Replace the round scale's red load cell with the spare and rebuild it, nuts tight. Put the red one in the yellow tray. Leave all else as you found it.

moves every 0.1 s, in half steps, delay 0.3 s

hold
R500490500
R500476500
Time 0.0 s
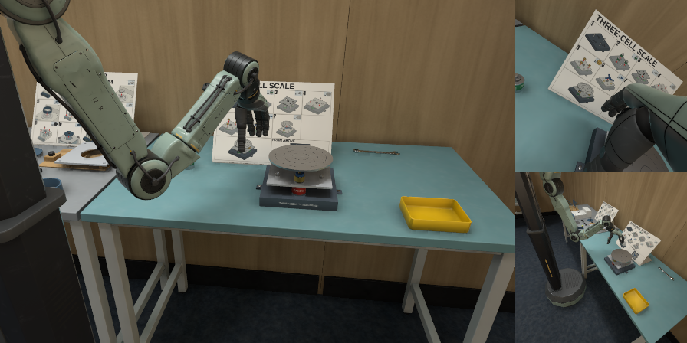C527 R492605515500600500525500597115t519487648i527625649m505626650r484626645e436597440

R500468500
R500466500
R500474500
hold
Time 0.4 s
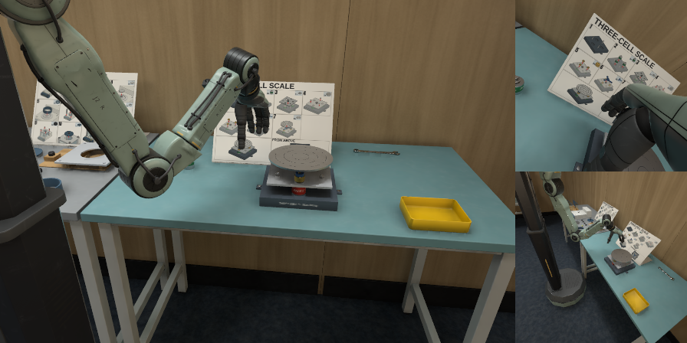C527 R492601515500600500525500597115t519487648i527625649m505626650r484626645e437597441

hold
hold
B497500500
B488500500
B477500500
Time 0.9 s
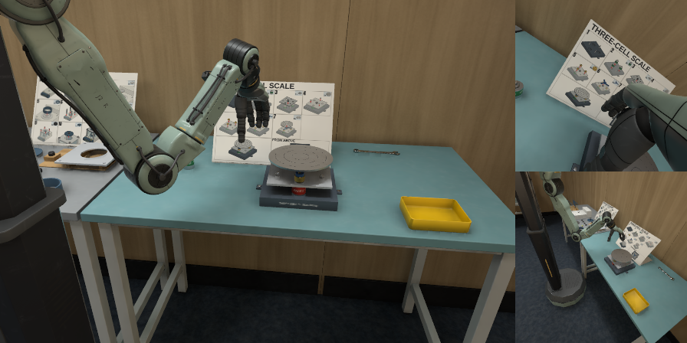C527 R492597515500600500525500597115t519487648i527625649m505626650r484626645e439595443

B466500500
B457500500
B451500500
B447500500
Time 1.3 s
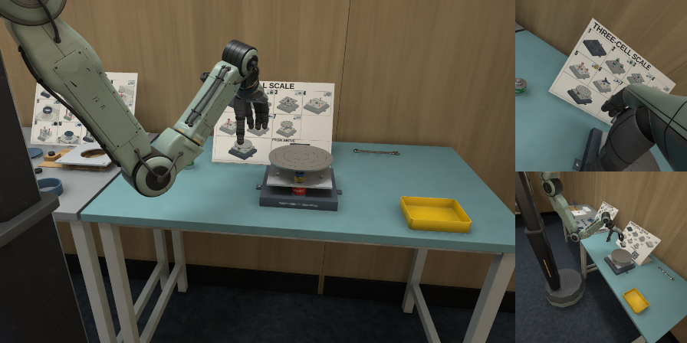C527 R492598512500600499525501597115t519487648i527625649m505626650r484626645e438595438

B444500500
B445500500
B448500500
B454500500
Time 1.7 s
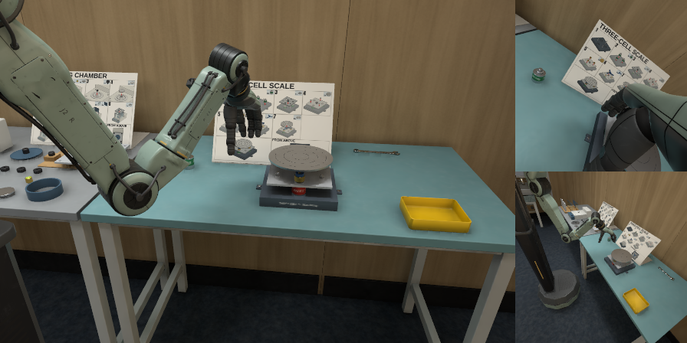C527 R486597490500600500525500597115t519487648i527625649m505626650r484626645e432595417

B462500500
B471500500
B482500500
B493500499
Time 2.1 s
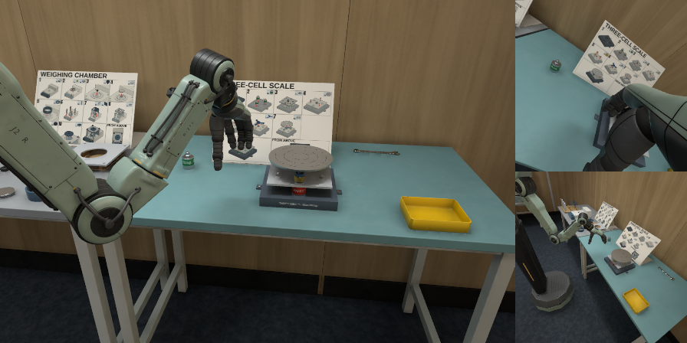C527 R480597467500600500525500597115t519487648i527625649m505626650r484626645e427595395

B500500496
B502500490
B502500484
B503500477
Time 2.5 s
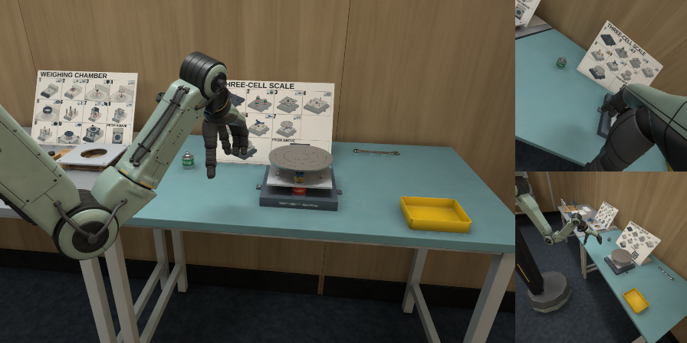C527 R478597458500600500525500597115t519487648i527625649m505626650r484626645e424595387

B503500471
B504500465
R502500501 B505500460
B505500455
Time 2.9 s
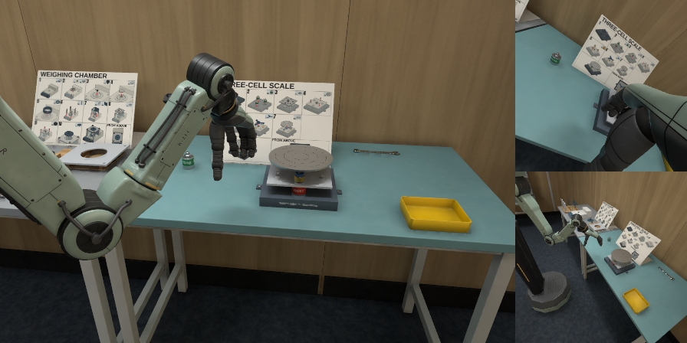C527 R482597457500600500529500596115t519487648i527625649m505626650r484626645e427595386

R501500498 B505500451
B506500446
B507500442
B507500439
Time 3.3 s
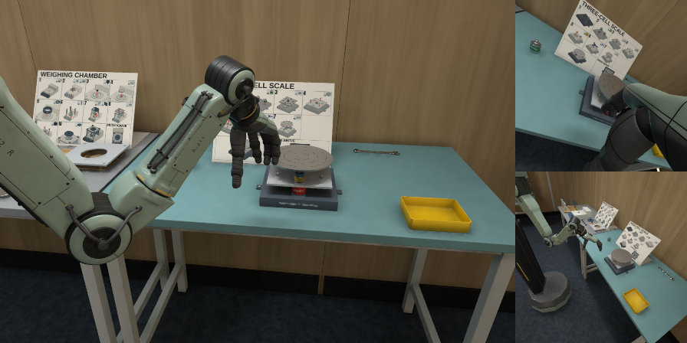C527 R497597445500600500541500591115t519487648i527625649m505626650r484626645e433595383

B507500437
R501500498 B507500434
B507500433
B508500432
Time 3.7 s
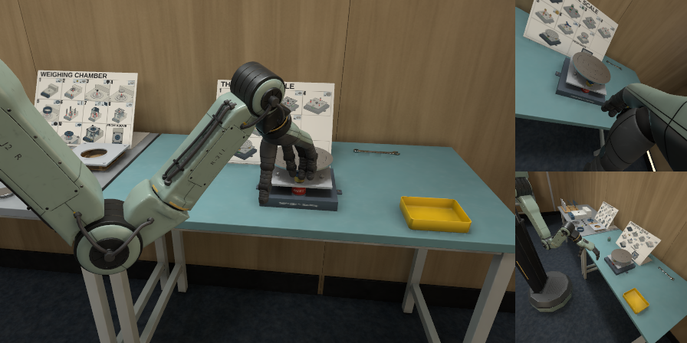C527 R515597426500600500556500583115t519487648i527625649m505626650r484626645e440595377

B508499432
B508499432
B507499433
B507499435
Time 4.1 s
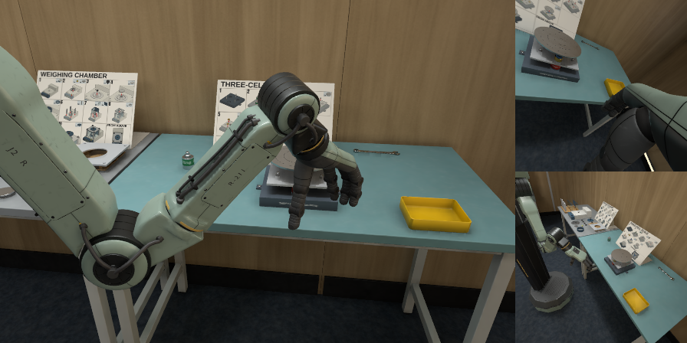C527 R529597405500600500570500571115t519487648i527625649m505626650r484626645e447595368

B507500437
B507500440
R500500502 B507500443
B506500447
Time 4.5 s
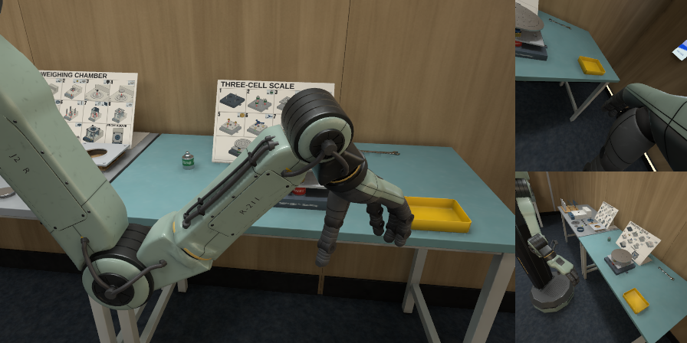C527 R541597373500600500585500553115t519487648i527625649m505626650r484626645e453595358

B505500451
B505500456
B504500462
R501500502 B504500468
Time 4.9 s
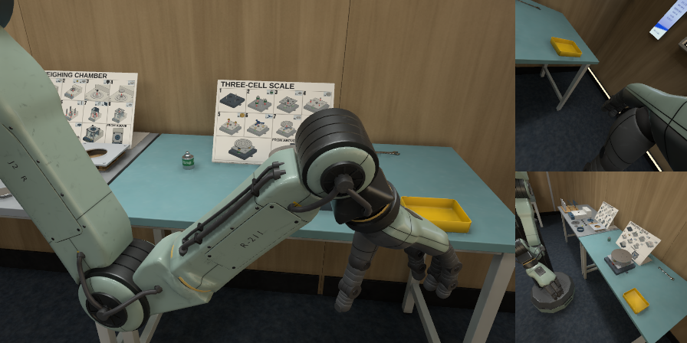C527 R546597349500600500593500537115t519487648i527625649m505626650r484626645e456595349

B503500473
R501500502 B502500478
B502500485
R499500503 B501500492
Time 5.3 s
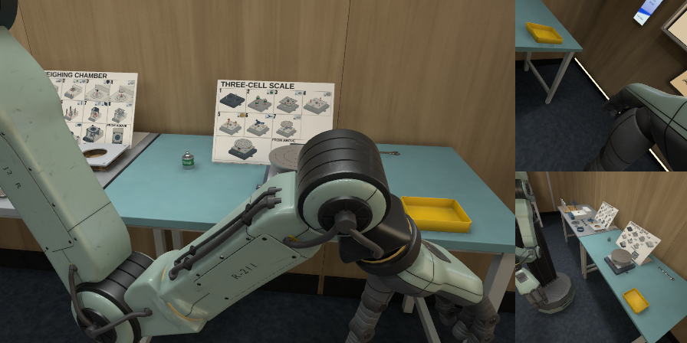C527 R546597333500600500596500527115t519487648i527625649m505626650r484626645e457595342

hold
hold
hold
hold
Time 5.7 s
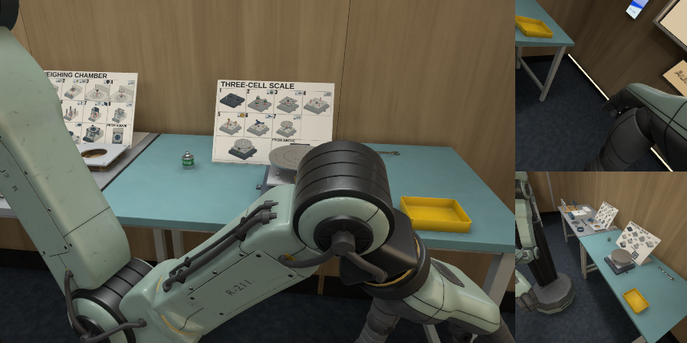C527 R545597324500600500598500521115t519487648i527625649m505626650r484626645e457595340

hold
R500508500e500508500
R500522500e500522500
R500530500e500532500
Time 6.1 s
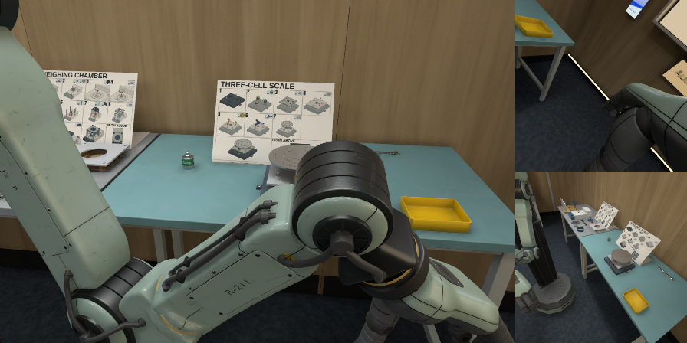C527 R545597325500600500598500521115t519487648i527625649m505626650r484626645e457595340

R500528500e502530499
R500514500
hold
hold
